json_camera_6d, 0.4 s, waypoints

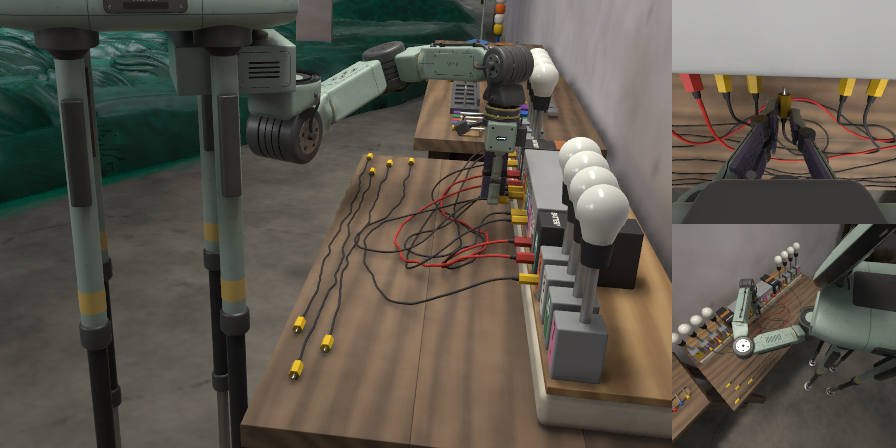R 301 -58 1489, -3 93 37, -14 36 -92, 14. Base. Camera 588, 2 -93 -37
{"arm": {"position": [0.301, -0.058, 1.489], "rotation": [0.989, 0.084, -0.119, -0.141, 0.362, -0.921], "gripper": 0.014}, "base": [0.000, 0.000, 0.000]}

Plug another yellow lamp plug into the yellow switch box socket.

{"arm": {"position": [0.304, -0.057, 1.488], "rotation": [0.989, 0.084, -0.120, -0.143, 0.363, -0.921], "gripper": 0.000}, "base": [0.000, 0.000, 0.000]}
